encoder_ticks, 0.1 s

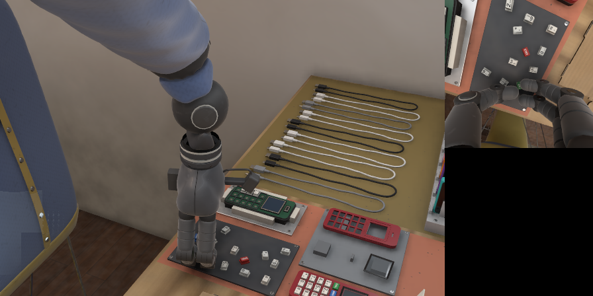R joints 129 8 -110 131 -55 20 -71, 458 96 7, 0 0 -100, 24 -97 0, 0, tips 0 -12 159, 15 11 161, -15 10 160. Torso joints 484. Camera 709 -463 573, -31 80 -52, 93 37 1
3511,2138,802,3542,1424,2277,1240,0,0,-12,159,15,11,161,-15,10,160,484

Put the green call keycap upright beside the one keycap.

3512,2139,803,3543,1423,2279,1241,0,0,-12,158,15,10,159,-15,11,159,484
